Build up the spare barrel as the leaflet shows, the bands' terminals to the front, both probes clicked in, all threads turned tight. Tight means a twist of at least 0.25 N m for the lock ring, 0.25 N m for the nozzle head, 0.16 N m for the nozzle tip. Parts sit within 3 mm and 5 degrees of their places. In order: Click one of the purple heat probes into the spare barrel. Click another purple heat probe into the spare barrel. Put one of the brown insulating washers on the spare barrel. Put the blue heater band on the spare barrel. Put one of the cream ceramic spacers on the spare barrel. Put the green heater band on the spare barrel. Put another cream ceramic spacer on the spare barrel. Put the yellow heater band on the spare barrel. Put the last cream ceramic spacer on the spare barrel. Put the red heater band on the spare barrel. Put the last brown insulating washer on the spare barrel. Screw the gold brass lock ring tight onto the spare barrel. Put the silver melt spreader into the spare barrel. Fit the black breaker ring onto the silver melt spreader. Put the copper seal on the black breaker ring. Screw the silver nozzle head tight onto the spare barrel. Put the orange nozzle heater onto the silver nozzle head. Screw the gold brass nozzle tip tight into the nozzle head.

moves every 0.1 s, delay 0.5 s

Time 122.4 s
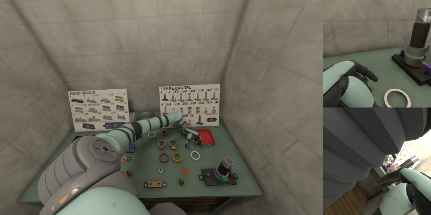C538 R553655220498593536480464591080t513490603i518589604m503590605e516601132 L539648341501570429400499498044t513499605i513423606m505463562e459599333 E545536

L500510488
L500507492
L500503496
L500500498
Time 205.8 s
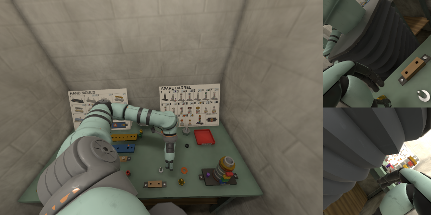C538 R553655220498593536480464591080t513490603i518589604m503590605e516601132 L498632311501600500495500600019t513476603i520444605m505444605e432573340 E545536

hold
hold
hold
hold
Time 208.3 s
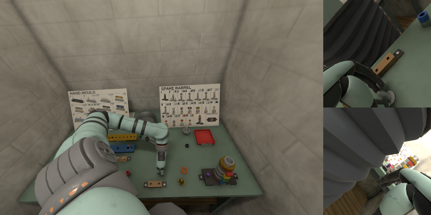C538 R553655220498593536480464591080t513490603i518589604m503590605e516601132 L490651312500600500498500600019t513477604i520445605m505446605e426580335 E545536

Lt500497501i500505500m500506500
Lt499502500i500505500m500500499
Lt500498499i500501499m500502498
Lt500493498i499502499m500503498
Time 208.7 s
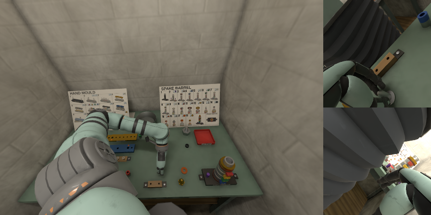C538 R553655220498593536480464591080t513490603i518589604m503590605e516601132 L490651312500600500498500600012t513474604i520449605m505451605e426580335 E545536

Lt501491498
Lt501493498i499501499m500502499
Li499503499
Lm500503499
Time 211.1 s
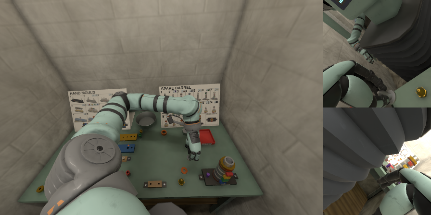C538 R553655220498593536480464591080t513490603i518589604m503590605e516601132 L526608308499600500477500597005t513472604i520454605m506456606e454568347 E545536

L527510496501491499500
L513507499t501492497
L502502500500498498500
hold
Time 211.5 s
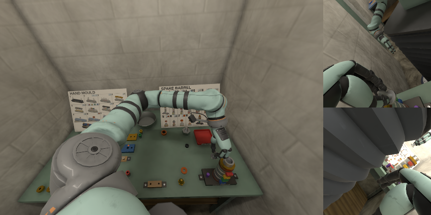C538 R553655220498593536480464591080t513490603i518589604m503590605e515601132 L549602305499600500460500592005t513472604i520454605m506456606e473566347 E545536

hold
hold
Lt501493498i500503499
Lt500495499
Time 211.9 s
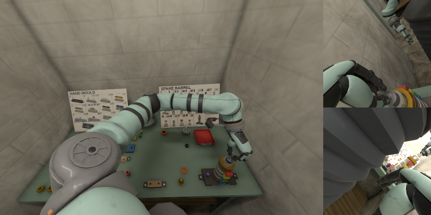C538 R553655220498593536480464591080t513490603i518589604m503590605e515601132 L562604304498600500449499586005t513472604i520454605m506456606e483568344 E545536

L499499500
hold
Lm499502499
hold
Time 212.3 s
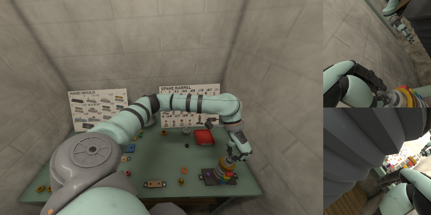C538 R553655220498593536480464591080t513490603i518589604m503590605e515601132 L562604304500600500448500586005t513472604i520454605m506456606e483568344 E545536

hold
L499502499
L499505499
L500506499
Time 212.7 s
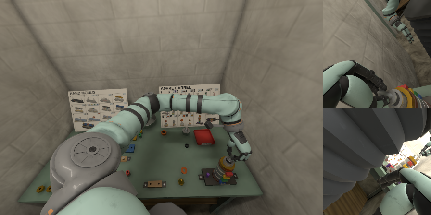C538 R553655220498593536480464591080t513490603i518589604m503590605e515601132 L562605304500600500448500586005t513472604i521454605m506456605e483568344 E545536

L500504500
L499501500
L499499499
hold
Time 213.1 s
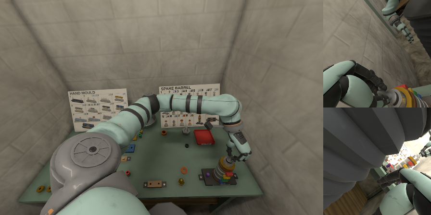C538 R553655220498593536480464591080t513490603i518589604m503590605e515601132 L562606304500600500448500586005t513472604i521454605m505456605e482569344 E545536

hold
L499504499
L499509499
L499507499
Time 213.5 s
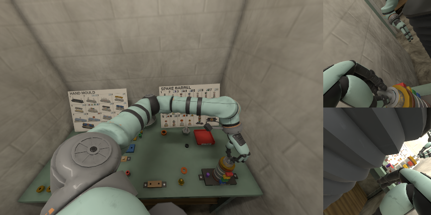C538 R553655220498593536480464591080t513490603i518589604m503590605e515601132 L562608304500600500448500585005t513472604i521454605m505456605e482570344 E545536

hold
Lt501494498
Lt501493498
Lt501496499i499502500m500501500
Lt500499500i500501500
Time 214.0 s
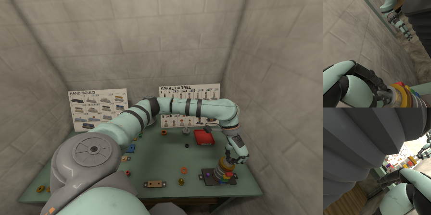C538 R553655220498593536480464591080t513490603i518589604m503590605e515601132 L562610304500600500448500586005t513472604i521454605m505456605e482572343 E545536

Lt500501500i500499500m500499500
Lt500501500m500498500
Lt500502500i500498500m500497500
Lt500502500i500497500m500497500
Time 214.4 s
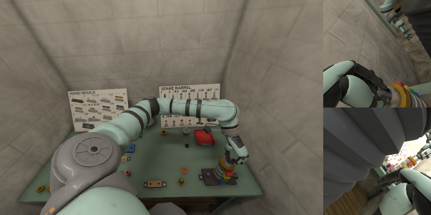C538 R553655220498593536480464591080t513490603i518589604m503590605e515601132 L562611304500600500448500586005t513472604i521454605m505456605e482572343 E545536

Lt500506500i500493500m500493500
Lt500507500i500491500m500489500
Lt500504500
Lt500501500i499496500
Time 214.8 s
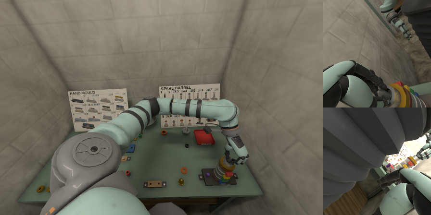C538 R553655220498593536480464591080t513490603i518589604m503590605e515601132 L562611304500600500448500586008t513474604i521452605m505455605e482572343 E545536

hold
hold
hold
hold
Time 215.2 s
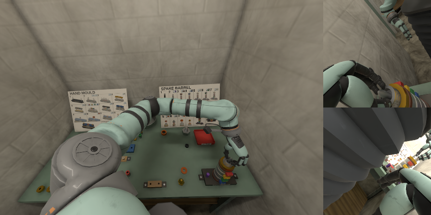C538 R553655220498593536480464591080t513490603i518589604m503590605e515601132 L562611304500600500448500586021t513479604i521445605m505446605e482572343 E545536

L499486500t499505500i500494500m500495500
L497475503m500494500
L489478515
L479486528500499500500
L474500535500498500500
L473513537500497500500t500501500
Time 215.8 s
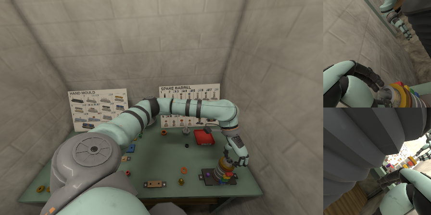C538 R553655220498593536480464591080t513490603i518589604m503590605e515601132 L562610304500600500448500586025t513480604i520443605m505442605e482572343 E545536

L473522536500496500500
L474525534501495500500
L476528533501495501500
L477530532500495501500
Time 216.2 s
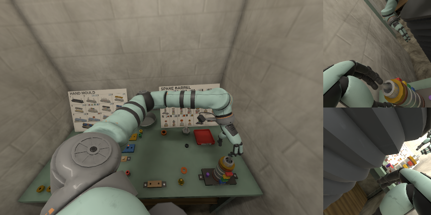C538 R553655220498593537480464591080t513490603i518589604m503590605e515601132 L555603313500600500447500585035t512484604i520437605m505437605e476567346 E545536

L479531530500494500500
L480534528501493500500
L481537525501493500500
L483537522500493500500
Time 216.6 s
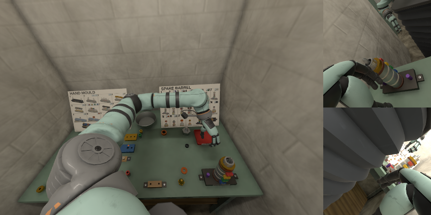C538 R553655220498593536480464591080t513490603i518589604m503590605e516601132 L544613328500600500442500581036t512485604i520437605m505437605e462570347 E545536

L489534515500494501500
L494527507501495501500
L498514502
L500503500501499500500
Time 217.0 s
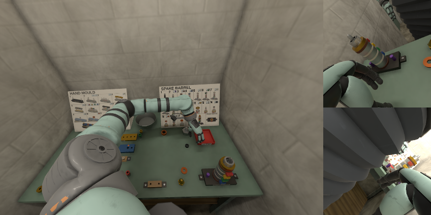C538 R553655220498593536480464591080t513490603i518589604m503590605e516601132 L535629342500600500434500575036t512485604i520437605m505437605e453576345 E545536

hold
hold
hold
hold
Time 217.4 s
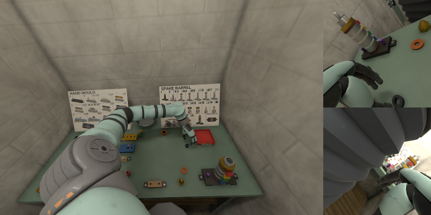C538 R553655220498593536480464591080t513490603i518589604m503590605e516601132 L530643348499600499428500570036t512485604i520437605m505437605e450583342 E545536

L500498499
L500497498
hold
L500498499
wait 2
L501507500
